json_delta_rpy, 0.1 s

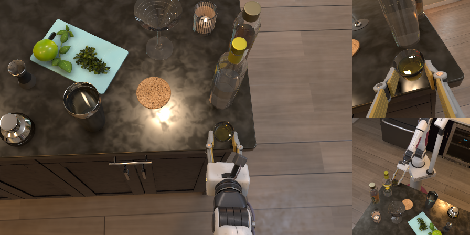R 384 307 1095, 65 55 -53, 64 -76 0, 51. Camera 62 210 2115, 26 21 -94, 68 -74 2

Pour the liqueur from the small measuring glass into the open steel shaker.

{"arm": {"position": {"x": -1.7, "y": 2.5, "z": 11.4}, "rotation": {"roll": 0.0, "pitch": 0.0, "yaw": 0.3}, "grip": 0.29}}
